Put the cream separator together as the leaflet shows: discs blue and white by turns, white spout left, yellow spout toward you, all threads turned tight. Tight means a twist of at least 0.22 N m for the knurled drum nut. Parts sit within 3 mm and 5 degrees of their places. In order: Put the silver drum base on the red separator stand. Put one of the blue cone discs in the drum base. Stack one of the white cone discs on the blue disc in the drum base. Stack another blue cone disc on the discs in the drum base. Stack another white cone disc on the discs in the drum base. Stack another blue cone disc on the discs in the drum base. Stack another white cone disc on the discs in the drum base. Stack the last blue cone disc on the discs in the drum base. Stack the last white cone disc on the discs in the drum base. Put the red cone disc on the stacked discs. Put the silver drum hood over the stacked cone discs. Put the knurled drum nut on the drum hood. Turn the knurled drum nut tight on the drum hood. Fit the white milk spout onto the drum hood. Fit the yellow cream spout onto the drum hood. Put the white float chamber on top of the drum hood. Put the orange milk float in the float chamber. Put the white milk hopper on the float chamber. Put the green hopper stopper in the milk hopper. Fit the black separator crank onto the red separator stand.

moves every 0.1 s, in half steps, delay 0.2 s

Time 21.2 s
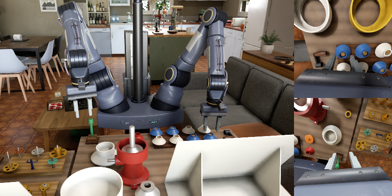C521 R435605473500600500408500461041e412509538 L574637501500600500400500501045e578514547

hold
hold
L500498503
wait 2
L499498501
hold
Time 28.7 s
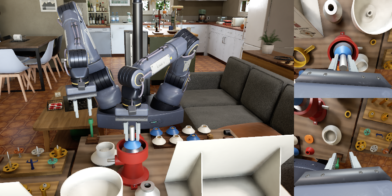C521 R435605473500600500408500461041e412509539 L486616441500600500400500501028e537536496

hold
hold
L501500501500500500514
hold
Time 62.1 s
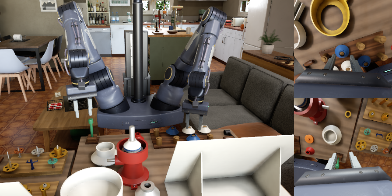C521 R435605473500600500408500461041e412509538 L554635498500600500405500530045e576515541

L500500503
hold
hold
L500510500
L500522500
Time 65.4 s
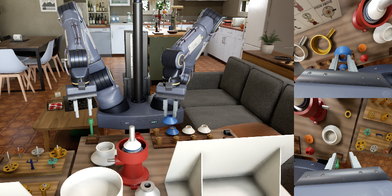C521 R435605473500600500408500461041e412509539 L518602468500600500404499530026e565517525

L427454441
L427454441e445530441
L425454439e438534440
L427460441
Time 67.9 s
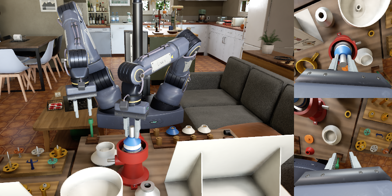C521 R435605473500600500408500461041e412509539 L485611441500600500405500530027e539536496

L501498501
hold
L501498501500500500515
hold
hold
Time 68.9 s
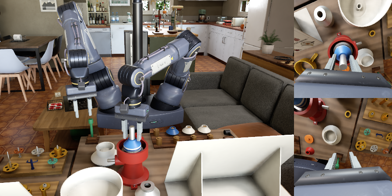C521 R435605473500600500408500461041e412509539 L486612441500600500404500530042e539536496

L501428501e502488510
L505414507500500500503
L524420525500502500500
L546442545
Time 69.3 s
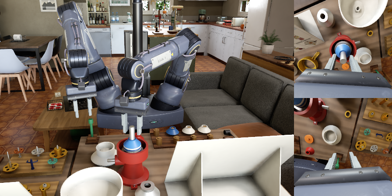C521 R434605473500600500408500461041e412509539 L486601441499600500404499529042e539533499

L565482557500502500500
L572518564500502500500
L573534568
L574536571
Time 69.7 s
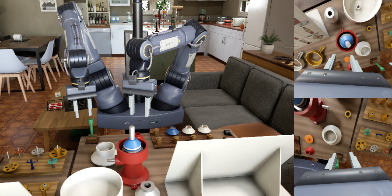C521 R435605474500600500408500461041e412509539 L496593450499600499405500531045e551524509

L572534569500502500500
L575534569
L572534567501502499500
L573536568
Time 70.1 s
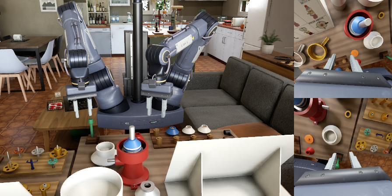C521 R435605473500600500408500461041e412509539 L512601465499600499405500532045e564518523

L572534567
L571534568500502500500
L572534569
L574536571
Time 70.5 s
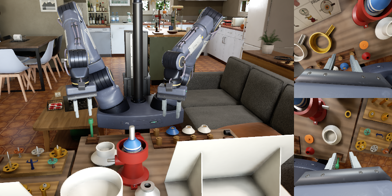C521 R435605473500600500408500461041e412509539 L528609480500600499406500533045e570514538

L572534567501502499500
L573536568
L573534568500502500500
L572534569500502500500
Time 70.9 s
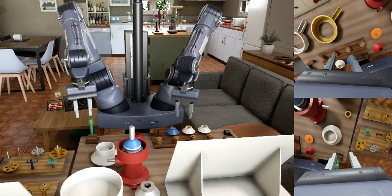C521 R435605473500600500408500461041e412509538 L542616493500600499406500534045e572511549

L571534568
L571536568501502499500
L569536567
L568536562
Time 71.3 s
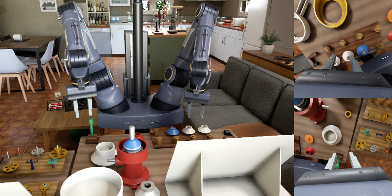C521 R435605473500600500408500461041e412509538 L557624508500600499406500535045e571510561

L548540545500502500500
L526542524
L509526511
L502510504
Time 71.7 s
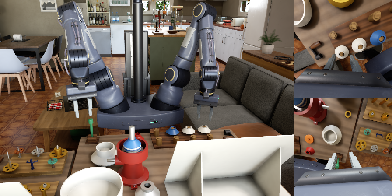C521 R435605474500600500408500461041e412509538 L571633520499600500407500537045e570509564

hold
hold
hold
L501510501
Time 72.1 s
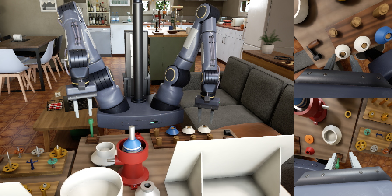C521 R435605473500600500408500461041e412509538 L572637521500600500407500537045e572510561

L501522501
L500526500
L500520500
L499512501
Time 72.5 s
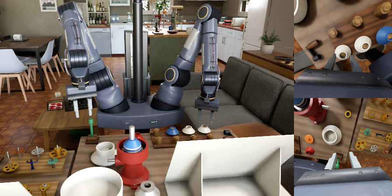C521 R435605473500600500408500461041e412509538 L572640521500600500407500537045e575512556

hold
hold
L500498503500500500479
hold
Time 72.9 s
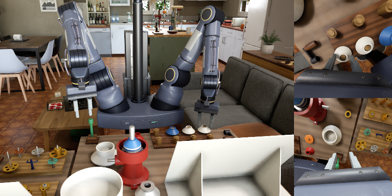C521 R435605473500600500408500461041e412509538 L572642521500600500407500537045e577513554

hold
hold
hold
hold
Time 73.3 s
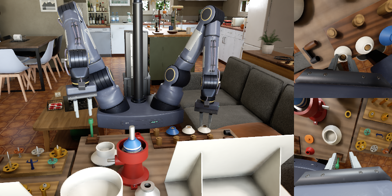C521 R435605473500600500408500461041e412509538 L572642521500600500407500537027e576513554

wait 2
L499480501
L500456500
L493430493
L480414484
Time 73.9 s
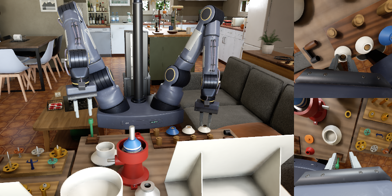C521 R435605473500600500408500461041e412509538 L572639521500600500407500537027e573511560

L456420465
L438436446
L429452435
L427460432
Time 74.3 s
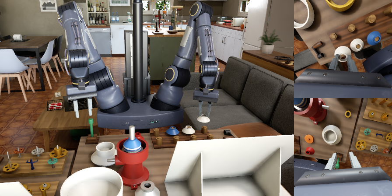C521 R435605474500600500408500461041e412509538 L565622515500600500407500537027e566508570

L422462431
L425464434
L424462432e520512428
L427462432
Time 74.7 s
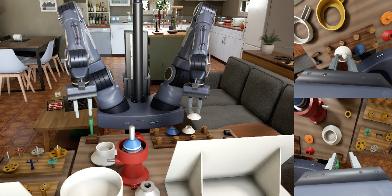C521 R435605473500600500408500461041e412509538 L549613500500600500407500537027e571510559

L427462432
L425464434
L425462434
L425462434
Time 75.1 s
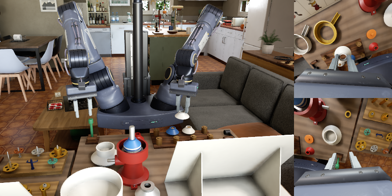C521 R435605473500600500408500461041e412509538 L533605485500600500407500537027e572513541

L427462435
L425462434
L425462434
L425464434
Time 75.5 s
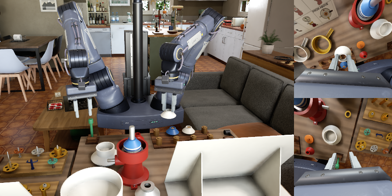C521 R435605473500600500408500461041e412509539 L519598471500600500407500537027e568516528

L424462432
L428464433
L428468433
L427480435
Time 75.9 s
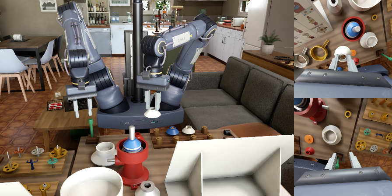C521 R435605473500600500408500461041e412509539 L500589454500600501407499537027e552524509

L447514451e442544454
L468542470e470536467
L488538486
L497518497
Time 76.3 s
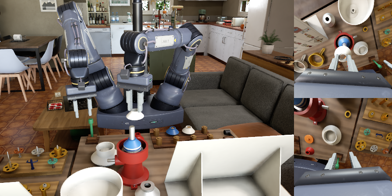C521 R434605473500600500408500461041e412509539 L487588442500600501407500537027e539533499

hold
L502500504
hold
L501498501
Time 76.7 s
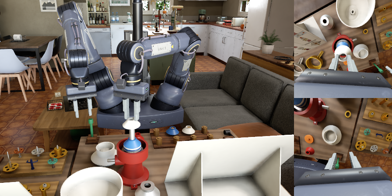C521 R435605473500600500408500461041e412509539 L485592440500600500407500537026e539534498

hold
hold
L503514506
L502528507
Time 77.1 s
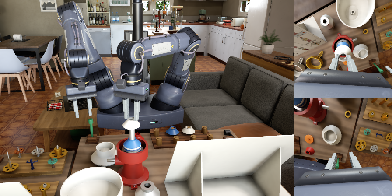C521 R434605473500600500408500461041e412509539 L485592440500600500407500537026e539533498

L503530506
L503526503
L501524501
L501526501
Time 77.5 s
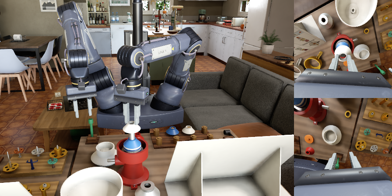C521 R435605473500600500408500461041e412509539 L486598441500600500407500537026e540534498

L501538501
L501548501
L502542504
L500526503
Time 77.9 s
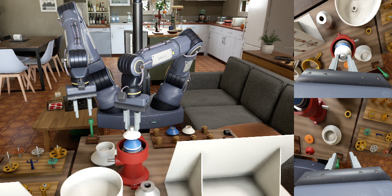C521 R435605473500600500408500461041e412509539 L486606441500600500407500537026e540536496

L501510501
L501502501
hold
hold
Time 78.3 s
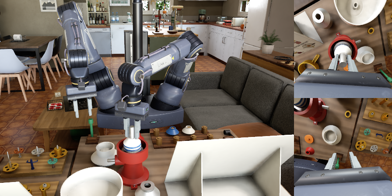C521 R435605473500600500408500461041e412509539 L486611441500600500407500537027e540537496

L501502501500500500515
hold
hold
hold
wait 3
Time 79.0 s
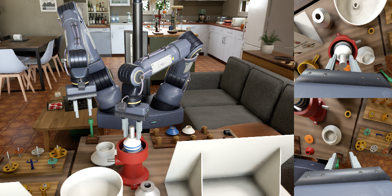C521 R435605473500600500408500461041e412509539 L486611441500600500407500537042e540537495

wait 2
L503476503
L503452503500500500503
L502424504500502500500
L505412513500504500500e502480515
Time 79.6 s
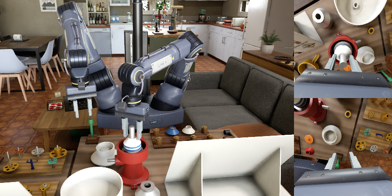C521 R435605473500600500408500461041e412509539 L486608441500600500407500537042e540536497

L521432539500508500500
L542474566500510500500
L551512580500510500500
L553536584500510500500
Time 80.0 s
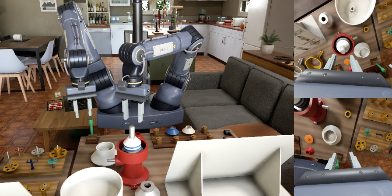C521 R434605473500600500408500461041e412509539 L489593447500600500409500541045e547528504

L552546586500510500500
L551546583501508499500
L553548584501508499500
L552548586501510501500
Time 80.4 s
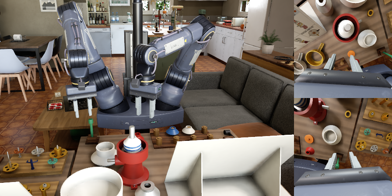C521 R435605473500600500408500461041e412509539 L500601465500600499412500548045e559521515

L550546584501510501500e540486548
L553546587500508500500e536486550
L552546586500508500500
L550546584501508499500
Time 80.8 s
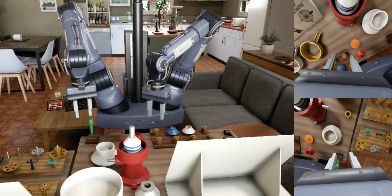C521 R435605473500600500408500461041e412509539 L511612483500600500416500554045e568517527

L551546583501508499500
L551546583500510500500
L550548584500510500500
L547548579500508500500
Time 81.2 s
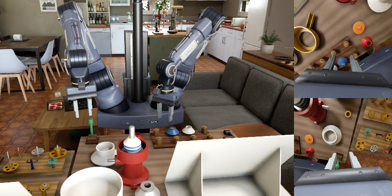C521 R435605473500600500408500461041e412509538 L522623502500600500419500559045e571514538

L535548557500506500500
L521546533501506499500
L508530515
L502512504
